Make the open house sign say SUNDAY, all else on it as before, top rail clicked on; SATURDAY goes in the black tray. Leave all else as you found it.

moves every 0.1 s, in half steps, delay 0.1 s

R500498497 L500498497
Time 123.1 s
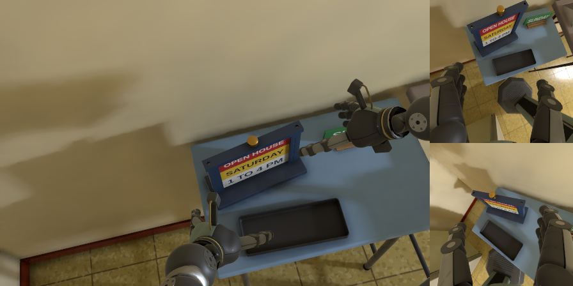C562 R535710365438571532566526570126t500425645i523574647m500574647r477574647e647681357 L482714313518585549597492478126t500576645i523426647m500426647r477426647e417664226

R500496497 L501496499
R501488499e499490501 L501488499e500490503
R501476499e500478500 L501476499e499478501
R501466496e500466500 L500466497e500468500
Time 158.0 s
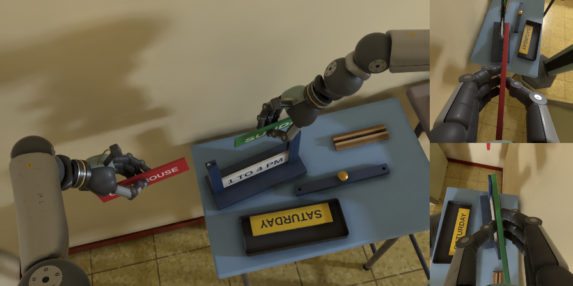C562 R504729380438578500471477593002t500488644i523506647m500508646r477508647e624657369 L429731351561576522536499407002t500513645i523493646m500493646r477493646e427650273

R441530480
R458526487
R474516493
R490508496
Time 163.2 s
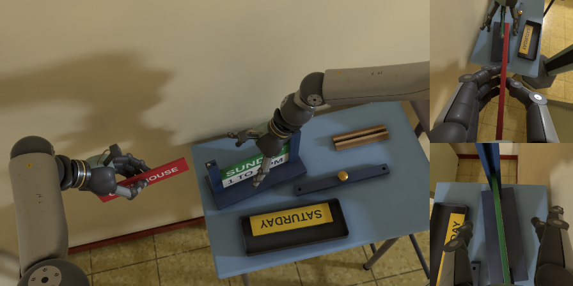C562 R491768377447583484469498595116t500433648i523590639m500567649r477592637e594675368 L429731351561576522536499407002t500513645i523493646m500493646r477493646e427650272

Rt500493497r500510492
R501490499t500500498i500510492m500498499r500507494 L508498497
R501478499t500505499m500494499 L514498499501498501500
R501454499t500508499m500491499 L524500506
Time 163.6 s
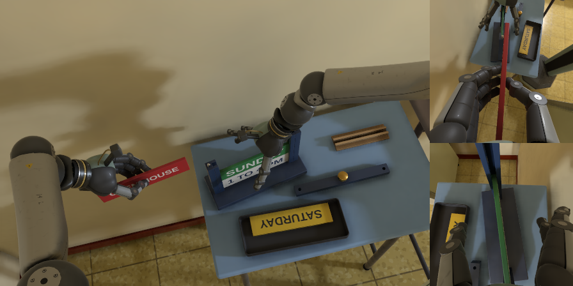C562 R491767377447583484469498595126t500427645i523597634m500571647r477602630e595674368 L430731351560576522536499407002t500513645i523493646m500493646r477493646e427650272

R503428497t500510500m500490500 L539500510504500501500
R504406498t500510500m500490500e515452513 L555500516506500502500
R506396500t500508500m500489500e515446513 L564500522507498504500t500480490i500514493m500515492r500515492
R524402494500500500500t500507500m500489500e530452511 L572500527510498504500
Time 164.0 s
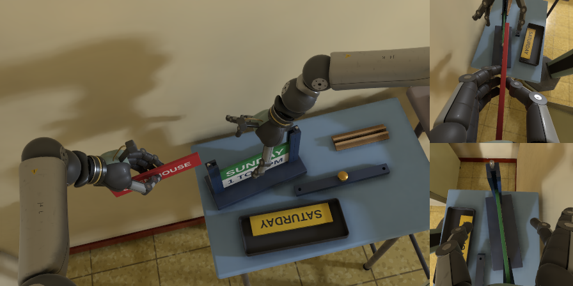C562 R491751377447583484469498595103t500438645i523602630m500559647r477602629e599668370 L439731354559577525537502407002t500513645i523493646m500493646r477493646e424653268

R558426492t500506500m500489500e564462503 L574500528510498504500
R589454490501502501500t500506500m500489500 L574498528510498504500
R603480489t500507500m500489500 L575498529510498504500
R611498486500502503500t500508500m500488500 L577500531510498504500
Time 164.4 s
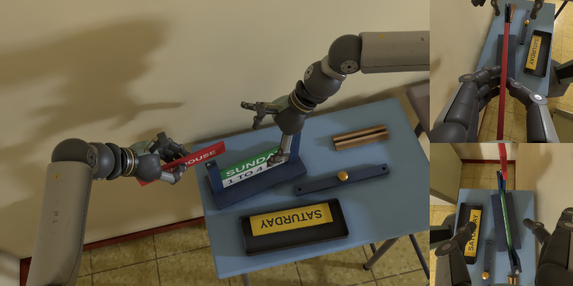C562 R505737376446583486470496595083t500445646i523602630m500546647r477602629e612659371 L454732361556576531537510408002t500513645i523493646m500493646r477493645e423658264

R610504488500502503500t500509500m500489500 L575502529509500502500
R607510488501502501500t500509500m500495500 L572502527509500502500
R604522488501502501500t500509500m500496500 L571500528510498504500
R597540490503504503500t500509500 L570502527510498504500
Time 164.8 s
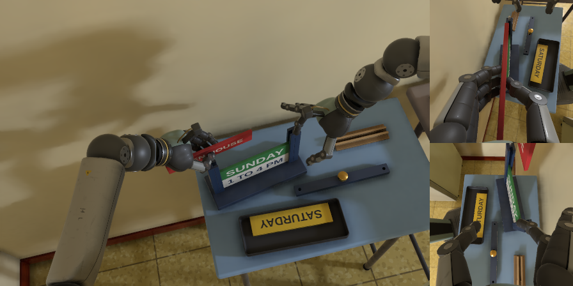C562 R529739373444582488472495596064t500454646i523602630m500535647r477602629e636658364 L470733368554576537538517409002t500513645i523493646m500493646r477493645e425663267

R589558490503504503500t500508499e560498462 L571504525509498502500
R579572492503504503500t500500499m500498499 L568506523506498502500
R566584494503504503500t500506499i500499500m500488498r500498502 L561510519504500501500e523510528
R553590494503506503500t500501500i500501499m500499500r500501500 L552512514
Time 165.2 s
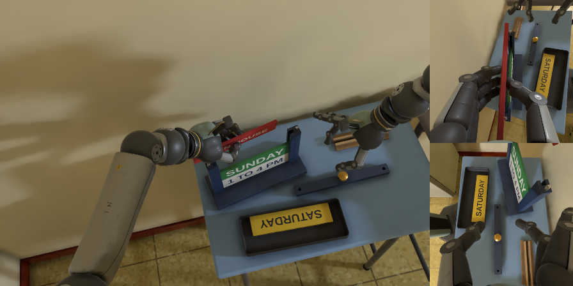C562 R547752372442581492475492596055t500460645i523602630m500533646r477602629e650658355 L485734374552575541538523410002t500513645i523493646m500493646r477493645e429667271

R544588496503506503500t500505500 L546514508503500500500
R532570497503504503500m500505501 L537514503
R522548496i500503497m500503500 L524510500
R511522496 L511502499
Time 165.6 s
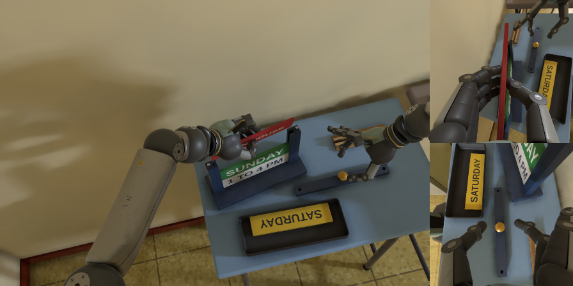C562 R556770372441580495478490597050t500464645i523601631m500532647r477602630e653663352 L495737376552574542538524411002t500513645i523493646m500493646r477493645e433670275

hold
Ri500503497 L500498497
R500498497
hold
Ri500504496
hold
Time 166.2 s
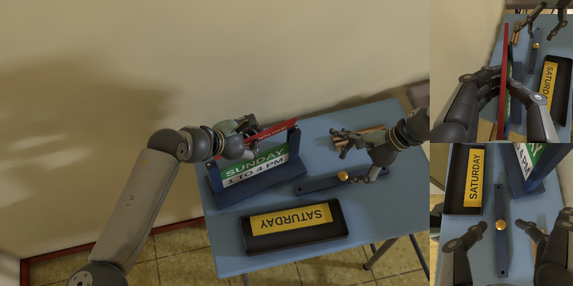C562 R557772372441580495478490597050t500465645i523600632m500533646r477602630e653664352 L496738377552574542538524411002t500513645i523493646m500493646r477493645e434670276

R497498497 L498498493
hold
hold
hold
R501510499501500501500t500502500i500503498m500499500r500501499 L494496498497502500500
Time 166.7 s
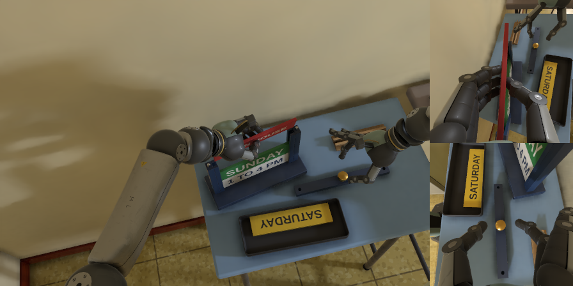C562 R557772372441580495478490597050t500465645i523600631m500533646r477602630e652664352 L496738376552574542538524411002t500513645i523493646m500493646r477493645e434671275

R500526500t500505500m500495500 L491496498494504500500
R499548499501502499500 L493506499496502499500
R499560499t500505500m500495500 L497522497
R500552497t500505500m500495500 L501524496
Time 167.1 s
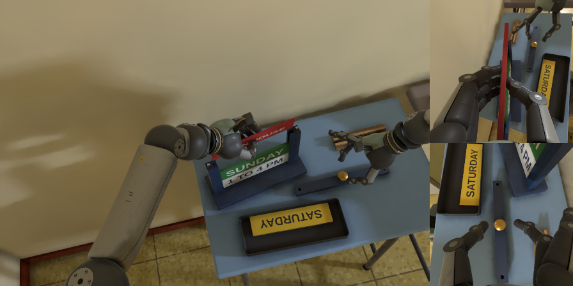C562 R557778372440580496479489597044t500468645i523602630m500530646r477601631e650667352 L494738376553575539537521409002t500513645i523493646m500493646r477493645e435669277

R500534497501500501500t500505500m500495500e479518508 L498516496
R500516497t500505500m500495500 L500508494499500499500
Rt500505500m500495500 L502506491496500499500
Rt500505500m500495500 L502504491494500498500
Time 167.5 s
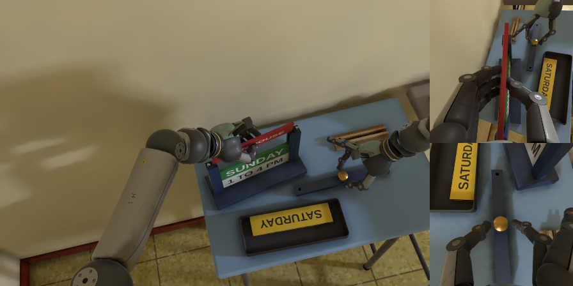C562 R557786372440580496479489597033t500473645i523603629m500524646r477601631e646671354 L494742376554575539537520409002t500513645i523493646m500493646r477493645e436672277

Rt500505500m500495500 L502504494491500498500
Rt500505500m500495500 L499508499486500495500
Rt500501500m500499500 L497510503483500493500
Rt500509497i500498502m500486495r500500499 L499506501488500495500
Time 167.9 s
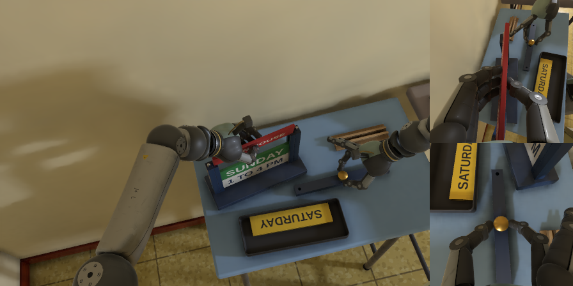C562 R557787372440580496479489597024t500478645i523603629m500520647r477601631e646671354 L495744376555576533537513408002t500513645i523494646m500493646r477493645e438671280

Rt500518492i500494505m500472487r500497502
Rt500526488m500463479r500495504
Ri500494505r500494504
R500496497t500526488i500494505m500464480r500496503 L500500497499500499500
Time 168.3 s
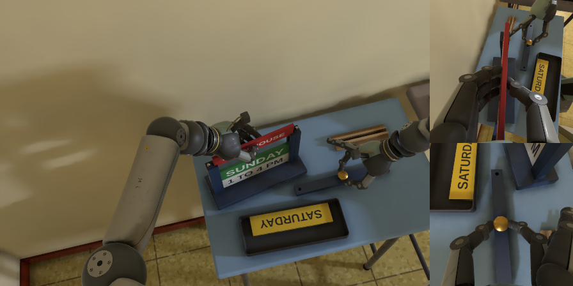C562 R557787372440580496479489597020t500479644i523598633m500517646r477595635e646671354 L494745376557577529537508408002t500513645i523494646m500493646r477493645e440670283

R500490497i500494505r500497502 L499510499494500498500
R500480497i500493505 L500522500493500496500
R501464499 L499538499494500498500
R499448499 L499548499496500499500
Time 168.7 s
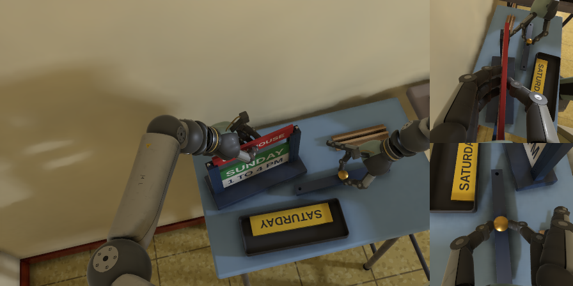C562 R557785372440580496479489597020t500480644i523592638m500517646r477587641e647670353 L494747377558577527537504407002t500513645i523493646m500493646r477493645e443671285

R499442499i500497502r500502499 L498540496
R500446497 L498524496
R500458497 L498510496
R498474496
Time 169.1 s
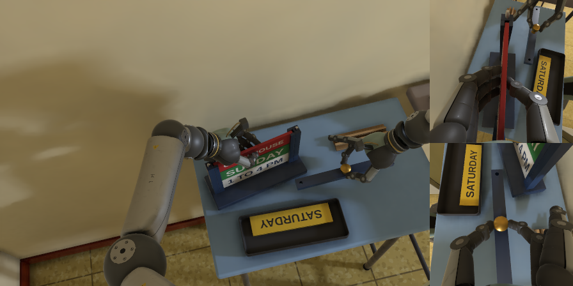C562 R557774372440580497479489597020t500480644i523588641m500517646r477588641e652665352 L494756377559577525537501407002t500513645i523493646m500493646r477493645e448674287

R500488497
hold
hold
R499484499 Lt500484493i500510495m500510495r500511495
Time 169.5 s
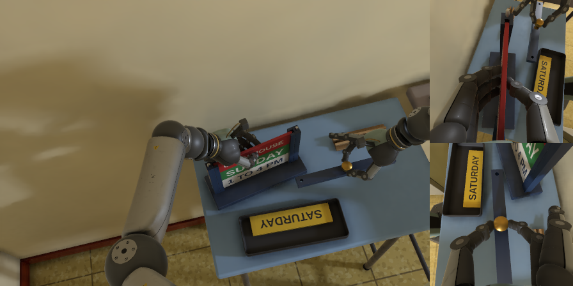C562 R557770372440580496479489597020t500480644i523587642m500517646r477588640e653663351 L494756377559577525537502407002t500513645i523493646m500493646r477493645e448674287

R499466499500498500500 Lt500494498i500503498m500504498r500504498
R499442499500496500500 Lt500501500i500499500m500499500r500499500
R500420497
R499402499500496500500 L501498496t500501500m500499500r500499500
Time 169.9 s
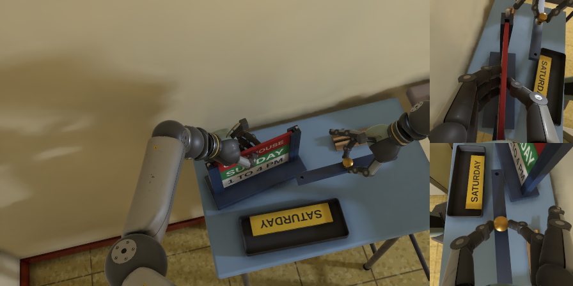C562 R557763372440580495478489597020t500480644i523587642m500517646r477588640e655660350 L494756377559577525537502407004t500514645i523492646m500492646r477492645e448674287

R497394497499494499500 L501496496i500499500r500499500
R489392501499494499500 L500484497t500502500i500497500m500497500r500497500
R476394503500494500500 L500468497t500507499i500490500m500491500r500492500e491480498
R456406504500492500500 L498444496t500510500i500487500m500487500r500489501
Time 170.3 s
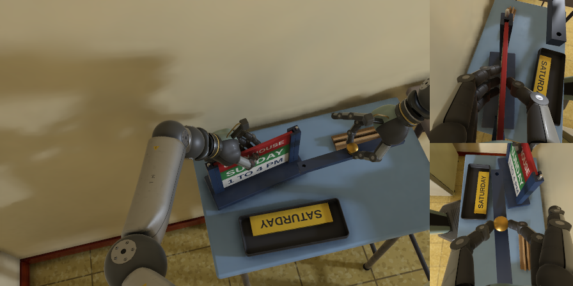C562 R556741373441580493474489596020t500480644i523587642m500517646r477588640e661652346 L494756377559577525537502407008t500516645i523491646m500491646r477491646e447674287

R437420508499492499500e456490544 L491426489t500512500i500486500m500486500r500486501
R416442514499494499500 L469428472t500512500i500487500m500487500r500486501
R399462518500494500500 L445444451t500512500i500488500m500488500r500487500
R393482512500494500500 L428464436i500491500m500491500r500490500
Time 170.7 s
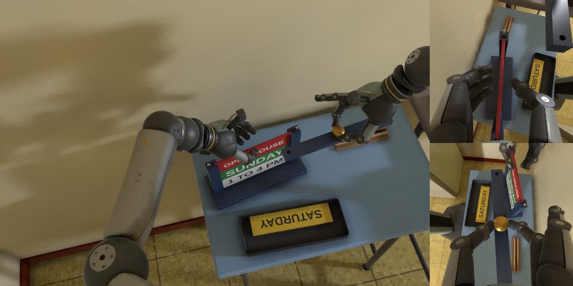C562 R543724375441580490470490595020t500480644i523587642m500517646r477589640e653650354 L492742375558577525538502407033t500527645i523476646m500476646r477477647e440667283

R395490514500494500500 L423476430t500505500
R395498514500494500500 L422480428t500502500e449482437
R397502513500496500500 L422482428e456482435
R407512509 L421480430e462482434
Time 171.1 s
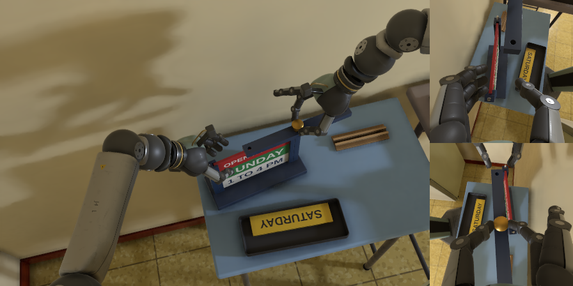C562 R520722379442581486465491593020t500480644i523587642m500517646r477588640e633653366 L475736361558577525538502407049t500535645i523468646m500468646r477467647e427664268

R419526501501498501500 L421482430500500500500e465480440
R436540494 L423482430
R450544490 L423482430
R467538489 L428482434
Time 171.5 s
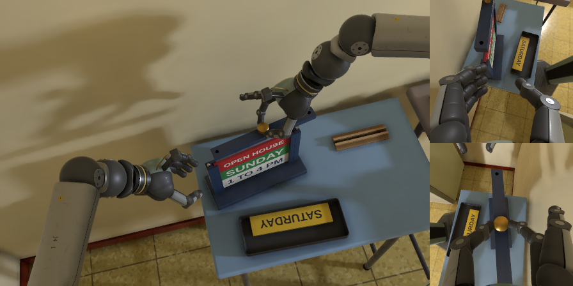C562 R502728380442580485463491593020t500480644i523587642m500517646r477589640e615657371 L457732346558577526538502408050t500535645i523467646m500467646r477467647e418660253

R480524493 L437484442
R491512495 L456488459
L474492475
L489496488
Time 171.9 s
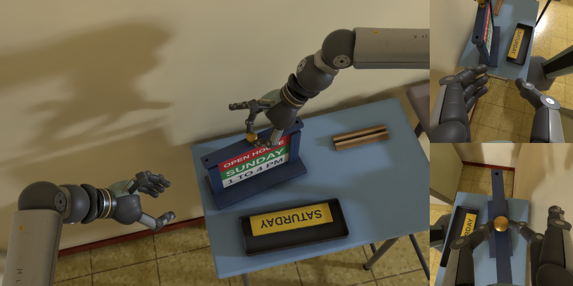C562 R496734378442581485463491593020t500480644i523587642m500517646r477589640e609660371 L444729334558577526538502408050t500535645i523467646m500467646r477467647e415657242

hold
hold
hold
hold
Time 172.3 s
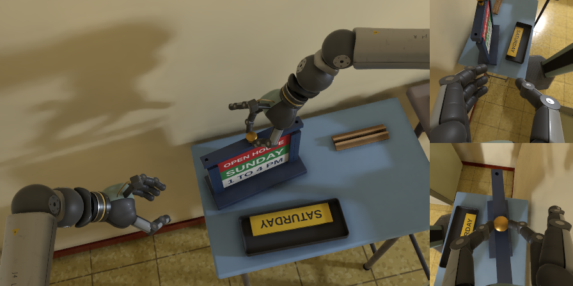C562 R496734379442580486464490593020t500480644i523587642m500517646r477588640e609660371 L442729333559577525538502407050t500535645i523467646m500467646r477467647e414657241

hold
R504498498 L504498498
hold
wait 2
R504506498
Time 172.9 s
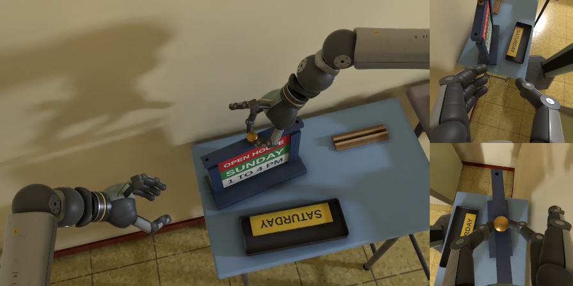C562 R496734379442580486464490593020t500480644i523587642m500517646r477589640e609660371 L442729333559577525538502407050t500535645i523467646m500467646r477467647e414657241

R504514498501500501500
R504516498
R503512500 L503498500
R501512499
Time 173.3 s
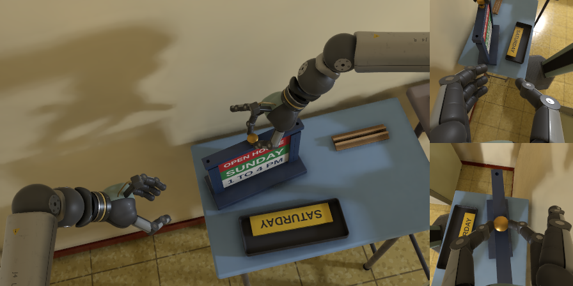C562 R497737379442580486464490593020t500480644i523587642m500517646r477588640e610662371 L442729333559577525538502407050t500535645i523467646m500467646r477467647e414657241

R501512499
R501514499
R503512497e490498502 L503498497
R504508498e493496502
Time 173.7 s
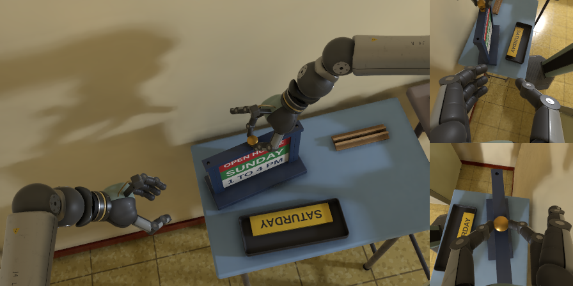C562 R496740379442580486464490593020t500480644i523587642m500517646r477588640e609663371 L442729333559577525538502407050t500535645i523467646m500467646r477467647e414657242

Re496506499
hold
hold
R504516498
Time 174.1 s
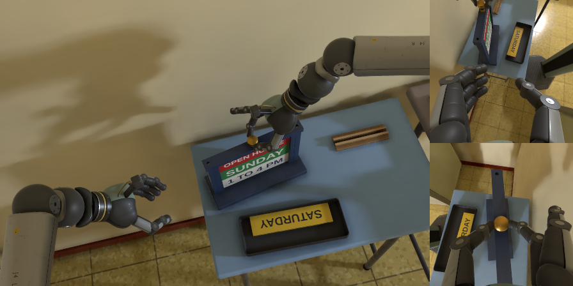C562 R496740379441580486464489593020t500480644i523587642m500518646r477588640e609663371 L442729333559577526538502407050t500535645i523467646m500467646r477467647e414657242

R504524498
R504530498
R504536498
hold
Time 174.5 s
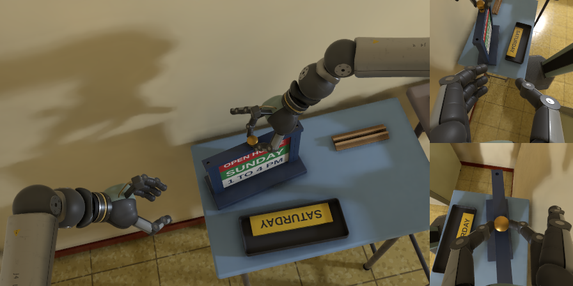C562 R496740379440579486464489592020t500481644i523587642m500518646r477589640e609663370 L443729332558577526538502407050t500535645i523467646m500467646r477467647e414657242

hold
R504520501
R504506501
R503498500
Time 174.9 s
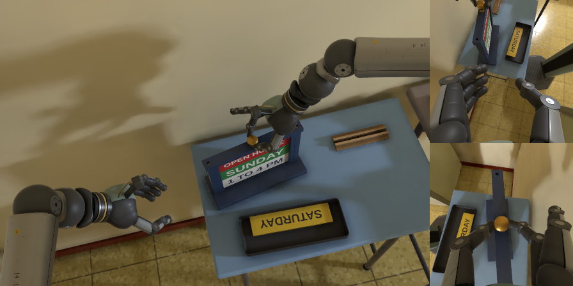C562 R496740379441580486464489593020t500480644i523587642m500518646r477588640e609663370 L442729333559577525538502407050t500535645i523467646m500467646r477467647e415657242

R504490498
R504490498
hold
hold
